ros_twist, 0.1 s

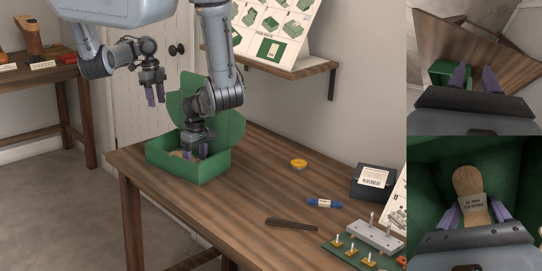R 317 -30 16, -1 0 -100, -99 16 1, 68. L 423 206 158, -2 -17 -99, 99 -16 1, 40. Base. Camera -1021 -898 850, 77 48 -42, 53 -85 0

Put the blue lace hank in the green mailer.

right_twist: {linear: {x: -0.005, y: -0.001, z: 0.080}, angular: {x: 0.00, y: 0.00, z: 0.00}}
right_gripper: {position: 0.068}
left_twist: {linear: {x: 0.000, y: 0.000, z: 0.000}, angular: {x: 0.00, y: 0.00, z: 0.00}}
left_gripper: {position: 0.040}
cmd_vel: {linear: {x: 0.000, y: 0.000}, angular: {z: 0.00}}
